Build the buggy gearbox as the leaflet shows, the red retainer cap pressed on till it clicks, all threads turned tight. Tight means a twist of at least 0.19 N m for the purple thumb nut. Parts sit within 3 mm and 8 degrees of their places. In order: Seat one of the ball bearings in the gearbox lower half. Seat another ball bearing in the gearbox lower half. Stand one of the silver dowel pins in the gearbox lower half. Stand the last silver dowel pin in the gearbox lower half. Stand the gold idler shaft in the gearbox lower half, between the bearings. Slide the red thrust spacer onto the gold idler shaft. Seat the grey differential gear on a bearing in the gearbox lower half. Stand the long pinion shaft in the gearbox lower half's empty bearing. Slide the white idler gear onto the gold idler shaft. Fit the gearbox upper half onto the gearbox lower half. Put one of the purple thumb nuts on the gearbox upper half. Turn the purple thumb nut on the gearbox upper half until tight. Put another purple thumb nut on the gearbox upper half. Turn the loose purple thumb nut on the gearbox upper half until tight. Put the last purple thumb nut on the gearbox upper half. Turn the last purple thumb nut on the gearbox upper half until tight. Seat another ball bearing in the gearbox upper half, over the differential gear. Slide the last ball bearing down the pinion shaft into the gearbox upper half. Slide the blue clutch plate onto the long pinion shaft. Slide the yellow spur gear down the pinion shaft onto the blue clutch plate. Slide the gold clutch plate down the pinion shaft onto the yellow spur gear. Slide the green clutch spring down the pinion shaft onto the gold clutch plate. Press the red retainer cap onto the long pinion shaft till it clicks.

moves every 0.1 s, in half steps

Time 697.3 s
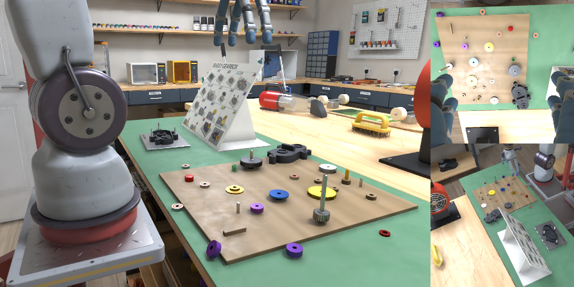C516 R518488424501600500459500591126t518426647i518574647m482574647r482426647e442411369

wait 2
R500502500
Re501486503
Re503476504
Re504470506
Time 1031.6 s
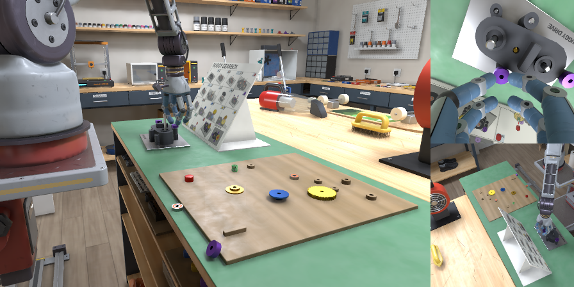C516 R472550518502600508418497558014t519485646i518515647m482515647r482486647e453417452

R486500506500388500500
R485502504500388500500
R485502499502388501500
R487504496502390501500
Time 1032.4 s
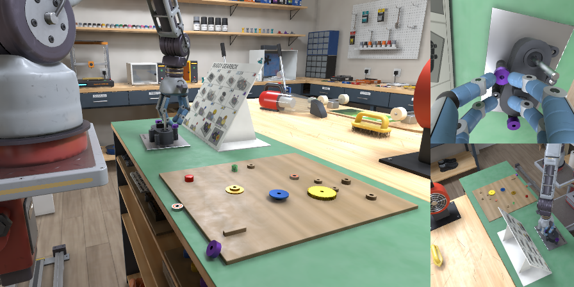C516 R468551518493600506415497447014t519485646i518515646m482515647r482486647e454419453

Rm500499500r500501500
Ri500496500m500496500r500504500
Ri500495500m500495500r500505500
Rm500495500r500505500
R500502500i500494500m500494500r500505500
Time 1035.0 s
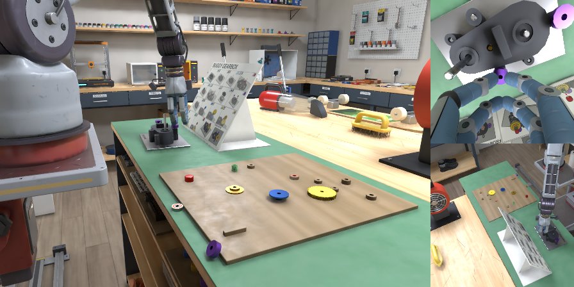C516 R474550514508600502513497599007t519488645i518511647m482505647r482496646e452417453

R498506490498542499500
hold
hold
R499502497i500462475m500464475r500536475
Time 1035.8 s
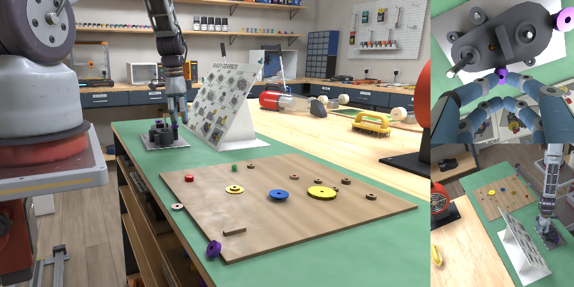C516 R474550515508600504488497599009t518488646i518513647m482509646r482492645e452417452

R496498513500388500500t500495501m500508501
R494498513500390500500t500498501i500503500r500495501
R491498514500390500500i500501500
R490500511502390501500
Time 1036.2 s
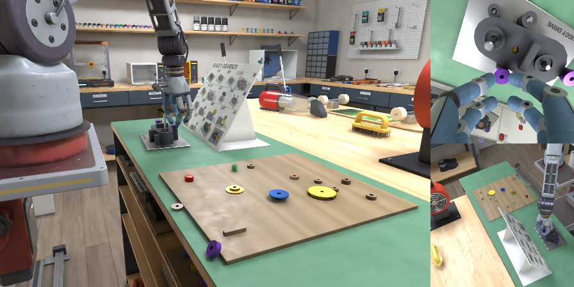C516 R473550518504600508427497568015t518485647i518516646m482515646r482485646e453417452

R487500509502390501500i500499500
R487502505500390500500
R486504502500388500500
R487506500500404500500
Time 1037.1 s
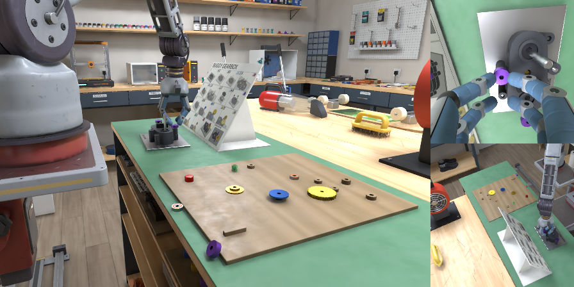C516 R469551519495600507404497471013t519485647i518515646m482515646r482485647e454418453

R500504500t500505500
R502504501502508501500t500505500i500495500m500496500r500505500
R506504501502544501500t500506500i500494500m500495500r500505500
R511504501500584500500t500507499r500505500
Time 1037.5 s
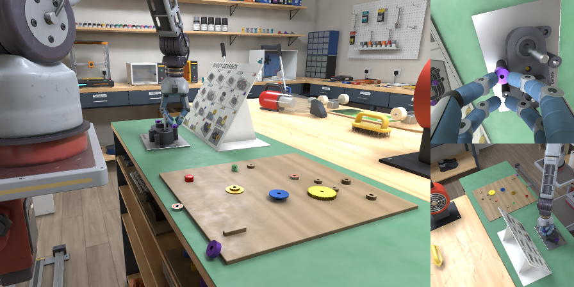C516 R469550519496600509401497483010t519488647i518514647m482510646r482491647e454418453

R514506498500606500500t500507499i500493499m500495500r500505500
R513508495500612500500t500502499i500497499m500497500r500502500
R512508493500612500500t500512494i500483492m500487493r500514493
R512508490500612500500t500521488i500470483m500474484r500527483
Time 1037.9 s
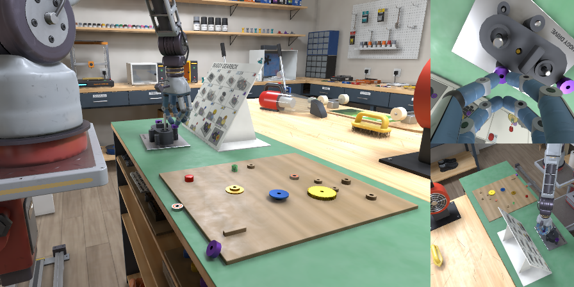C516 R473550518504600508424497565006t518490647i518512647m482506646r482495646e453417452

R509506486500612500500t501528483i500461474m500466475r500535474
R507506486500604500500m500467477r500534475
R503506490500568500500r500533476
Rm500468478
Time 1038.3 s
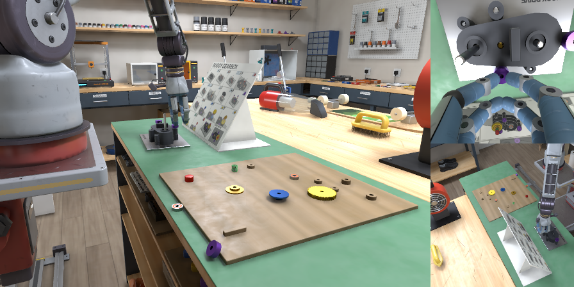C516 R474550516507600505472497596006t518490647i518512647m482505645r482496645e452417452

hold
hold
R500506496498534499500
R500506491498562499500
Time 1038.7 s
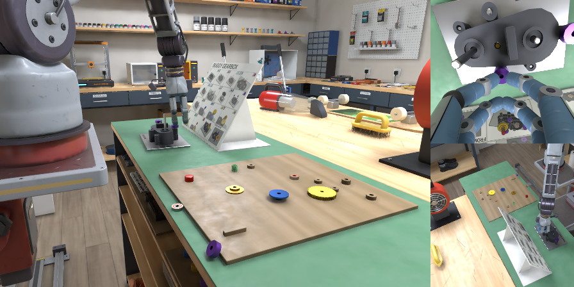C516 R474550515508600504487497599006t518490647i518512647m482505645r482496645e452417452

R501506494500550500500
R499506497500522500500
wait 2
Ri500462475r500532477
Rt501521489i500470483m500477486r500524485
Rt501506496i500488494m500495497r500505496
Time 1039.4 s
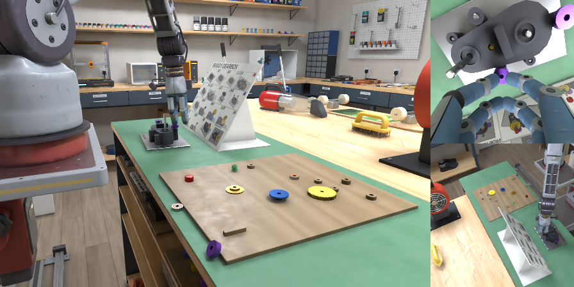C516 R474550515508600503501497600007t517489647i518512647m482505645r482495645e452417453

Rt501496499i500502499m500509501r500490501
Rt501494499i500504499m500510501r500489501
Rt502494500i500505500m500509502
Rt501494501i500505501
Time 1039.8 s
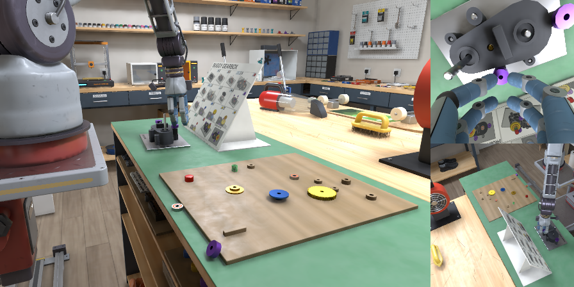C516 R474551515508600502502497600013t518486645i518516646m482515646r482485646e452418453

Rt501494502i500502501
hold
Ri500499500
Rt500502499i500495498m500496498r500504498
Rt500507498i500490497m500491497r500509497
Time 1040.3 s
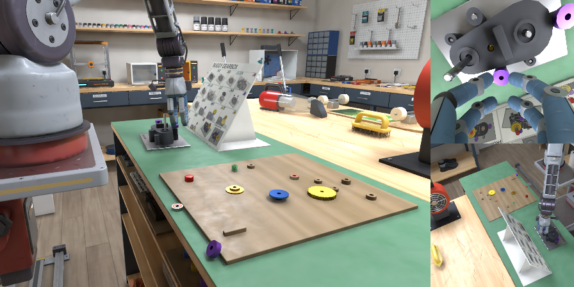C516 R474551515508600502502497600017t519482646i518515646m482514646r482486646e452418453

R500498500i500491497m500491497
R500484500
R500468500t500504499i500493498m500496499r500504499
R500454500t500497502i500505502m500509503r500492503
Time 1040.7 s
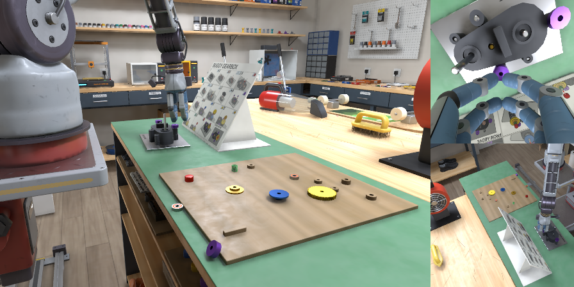C516 R474546515508600503502497600003t519488645i518507644m482507644r482492644e452416451

R500454500
R502468501i500508502m500508502
hold
hold
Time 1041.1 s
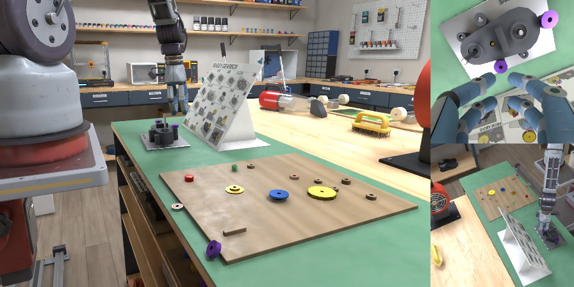C516 R474541515508600502502497600015t519484647i518516647m482516646r482484647e451412448

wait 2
B500506500
B500516500
B500528500
B500539500
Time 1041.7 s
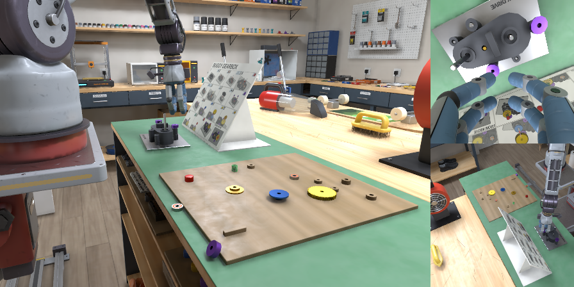C516 R472541520508600502502497600015t519484647i518516647m482516646r482484647e449412454

B499548500
B499556501
B500562501
B500567501
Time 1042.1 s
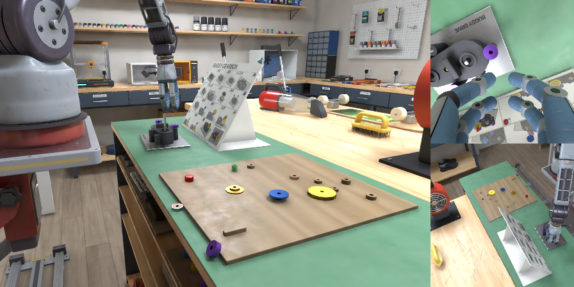C516 R462541541508600502502497600015t519484647i518516647m482516646r482484647e439412474

B500569500
B500568500
B499566500
B499562501
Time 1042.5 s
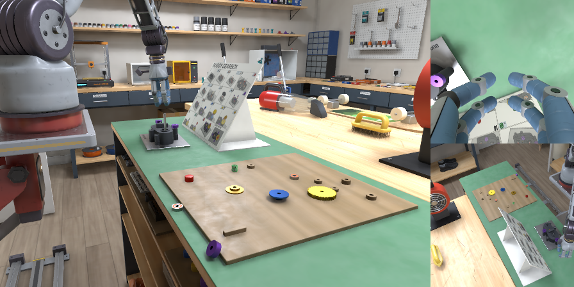C516 R450541567508600502502497600015t519484647i518516647m482516646r482484647e427412500

B500556501
B501547500
B500538500
B499527500
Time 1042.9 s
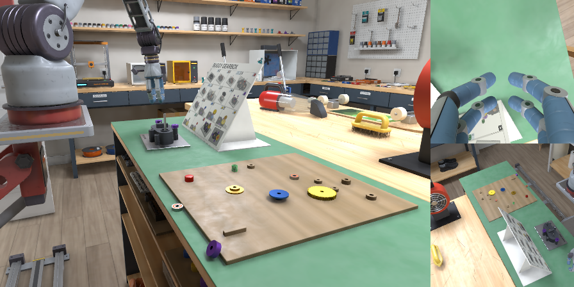C516 R442541584508600502502498600016t519484647i518516647m482516646r482484647e418412519

B500516500
hold
hold
hold
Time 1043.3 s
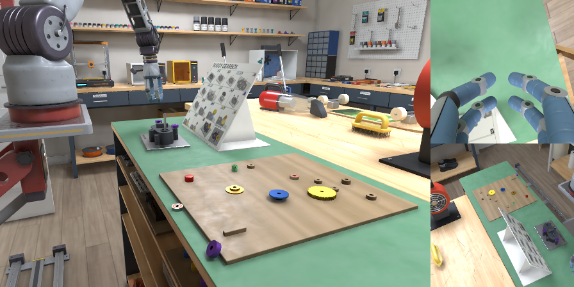C516 R440541589508600502502497600016t519484647i518516647m482516646r482484647e417412523

hold
hold
E494499
E473494
E441487
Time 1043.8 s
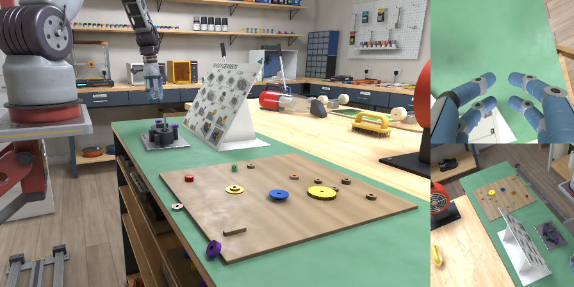C516 R440541589508600502502497600016t519484647i518516647m482516646r482484647e417412523

E411480
E396476
E403477
E431484
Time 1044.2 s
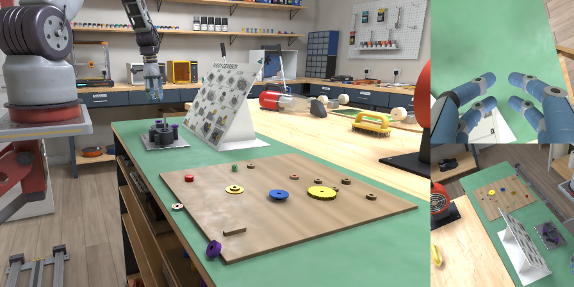C516 R440541589508600502502497600016t519484647i518516647m482516646r482484647e417412523

hold
hold
hold
hold
hold
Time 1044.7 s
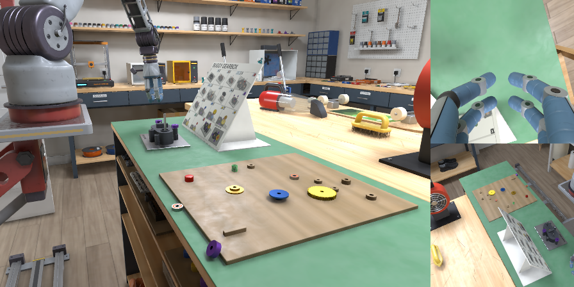C516 R440541589508600502502497600016t519484647i518516647m482516646r482484647e417412523

hold
R505482488500508500500
R511466471500518500500t499496500i500503500m500504500r500496500
R522462436500536500500t499493500i500507500m500507500r500493500
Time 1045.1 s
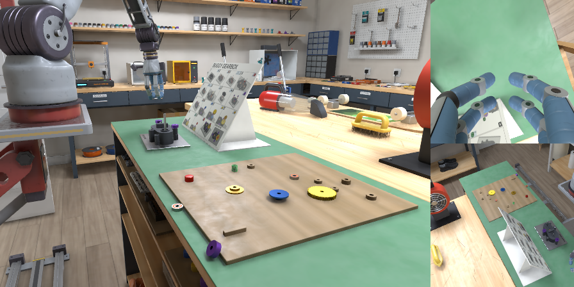C516 R441537585509600502511497599019t518482647i518517647m482517646r482483647e417409520

R533472401498554500500
R543478374500570502500
R546486363500582502500r500498500
R543494358498592500500
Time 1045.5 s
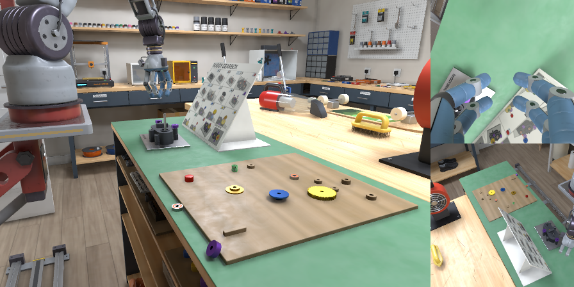C516 R450533559507600498560497580029t518477647i518523647m482523647r482477647e420399506

R540498360498598500500
R536500366498600500500
R533500371498602502500
R527500379500604500500
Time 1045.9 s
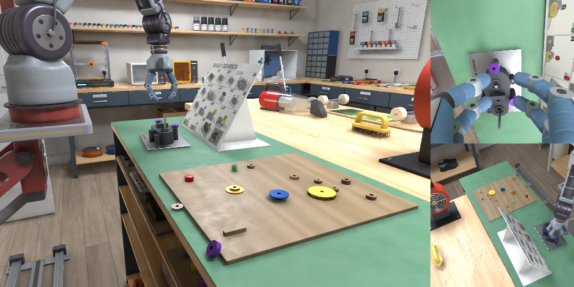C516 R457533534504600494596498528029t518477647i518523647m482523647r482477647e425393492

R526500383500604500500
R522500392500604500500
R523500398498604500500
R521498404498604500500
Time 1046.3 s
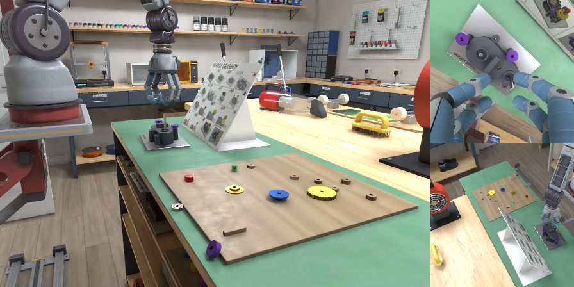C516 R462533508498600494584499446029t518477647i518523647m482523647r482477647e429389480

R522500406500604500500
R522500408500604498500
R524500411498604498500
R525500415498602498500
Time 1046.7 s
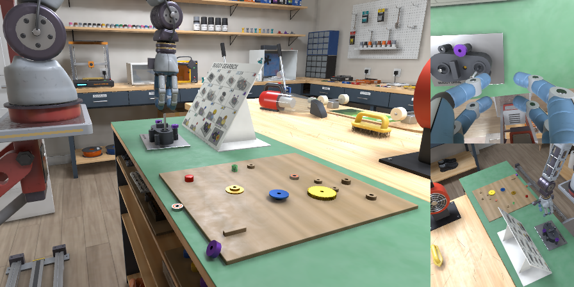C516 R467533489495600498524499403029t518477647i518523647m482523647r482477647e431387469

R527500415498602498500
R529500417498604498500
R531500415498604498500
R533500415498604498500
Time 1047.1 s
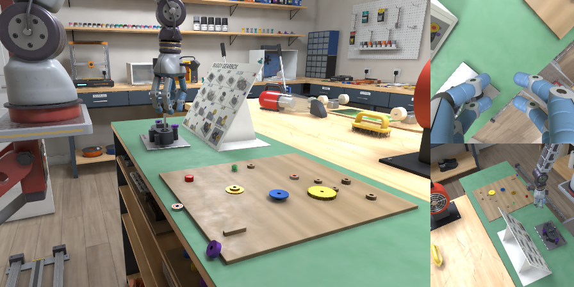C516 R473533471496600501450499413029t518477647i518523647m482523647r482477647e434386460

R534500413498604498500
R536500410498602498500
R536500406498600500500
R537502392498586500500
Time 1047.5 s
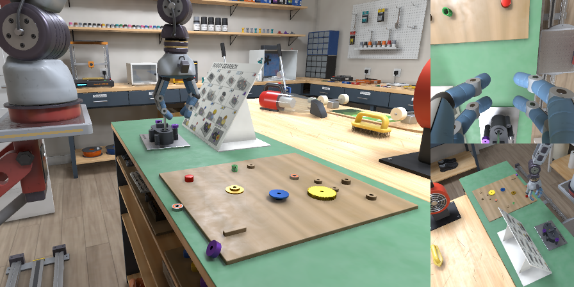C516 R480533451498600504405499469029t518477647i518523647m482523647r482477647e437387450

R537502380498568500500
R533500381500560500500
R532498389506564497500
R528498405514578495500
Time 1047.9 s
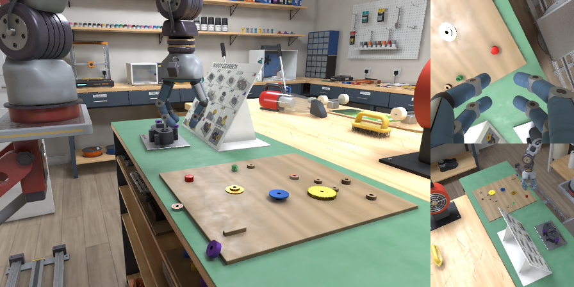C516 R487533427501600508401500517029t518477647i518523647m482523647r482477647e440389437

R525498419521590490500
R521496426521596486500
R517496426518596482500
R513498425516584478500
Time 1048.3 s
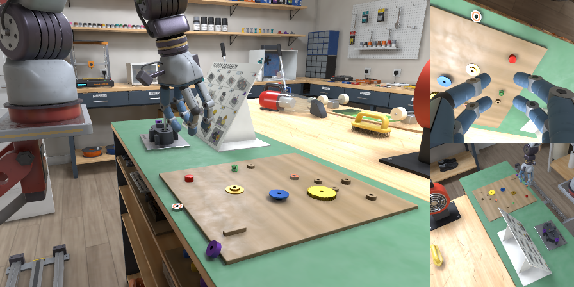C516 R492532411521596517435501576029t518477647i518523647m482523647r482477647e438390426

R509498421512572475500
R508498413511552471500
R509498401513526465500
R512500386513510461500
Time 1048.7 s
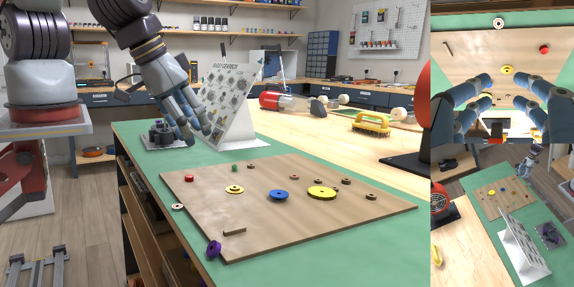C516 R494532392547587516461504592029t518477647i518523647m482523647r482477647e435392414

R511506373512502457500
R510518365512498455500
R510538365510498457500
R509558377510500459500
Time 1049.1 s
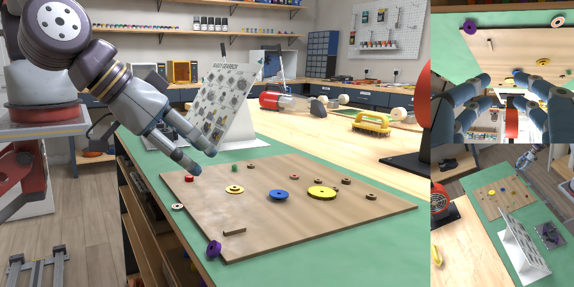C516 R497536364570567523462508592029t518477647i518523647m482523647r482477647e433405388

R505580403509500465500
R502592432507500471500
R501584464506500477500
R501564484505500486500
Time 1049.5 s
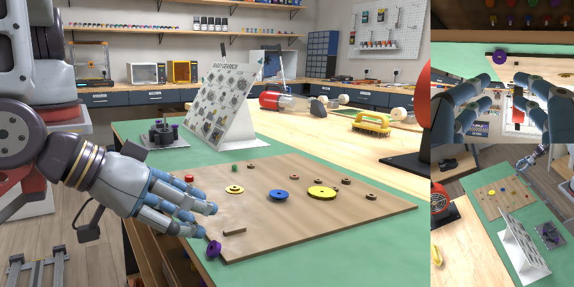C516 R497553352582551527463509593029t518477647i518523647m482523647r482477647e434430365

R500536498501500492500
hold
hold
hold
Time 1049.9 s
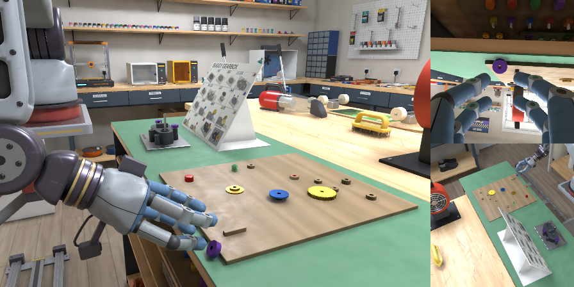C516 R497556351583549527464510593029t518477647i518523647m482523647r482477647e434435362

R514512503
R529524505
R535530507
R528524503
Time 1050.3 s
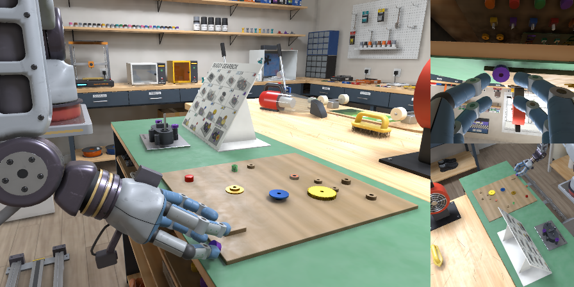C516 R503560352583549527464510593029t518477647i518523647m482523647r482477647e438439361

R516514503
R506504501
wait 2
Rt500503500i500499501m500498500r500502500
Rt500507500i500496501m500495500r500506500
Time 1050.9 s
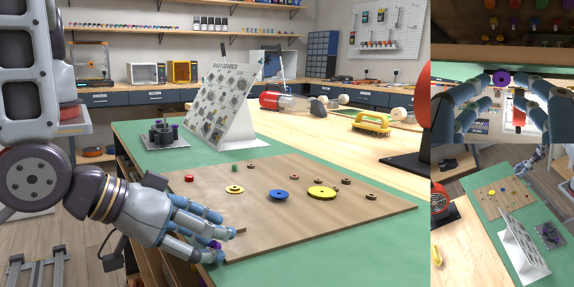C516 R504561353583549527464510593028t518478647i518523646m482522647r482477647e440441361

Ri500492500m500492500r500509500
Rt500506500i500489500m500490500r500505500
Rt500506500i500494500m500495500r500506500
Rt500503499i500498499r500502500
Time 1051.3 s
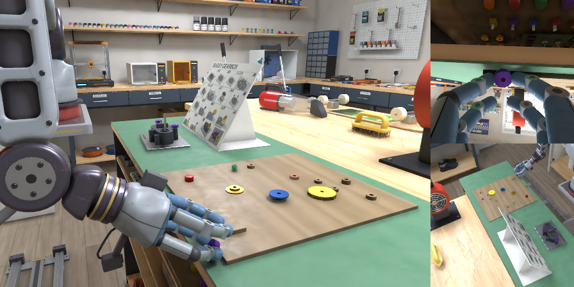C516 R504561353583549527463510593020t518483648i518520648m482514647r482484647e439440361

Rt500506497i500492497m500497498r500506498
Rt500508496i500486495m500492496r500509496
R502500500i500487496
R498496498i500487496m500494498r500506498
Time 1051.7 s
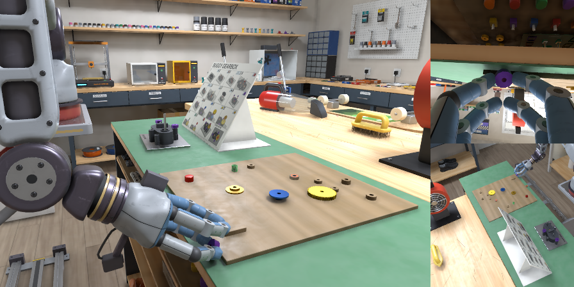C516 R504561353583549527463510593018t518485647i518520647m482508644r482493644e440441361

R494488497i500487496
R490482497
R490480497
R492488499
